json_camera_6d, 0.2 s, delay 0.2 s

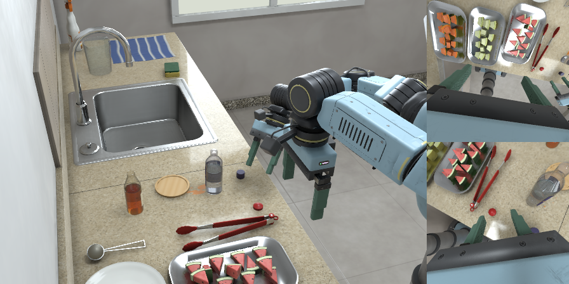R 131 68 1306, -36 93 4, -81 -33 49, 55. L 166 94 860, 0 83 55, -29 -53 80, 110. Camera 1841, 0 -83 -55
{"right": {"position": [0.131, 0.068, 1.306], "rotation": [-0.469, -0.146, -0.871, -0.807, -0.330, 0.489], "gripper": 0.055}, "left": {"position": [0.166, 0.094, 0.860], "rotation": [-0.957, 0.160, -0.241, -0.289, -0.530, 0.797], "gripper": 0.110}}

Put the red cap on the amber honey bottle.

{"right": {"position": [0.127, 0.115, 1.290], "rotation": [-0.274, -0.131, -0.953, -0.932, -0.208, 0.297], "gripper": 0.055}, "left": {"position": [0.165, 0.094, 0.860], "rotation": [-0.957, 0.160, -0.241, -0.289, -0.530, 0.797], "gripper": 0.110}}
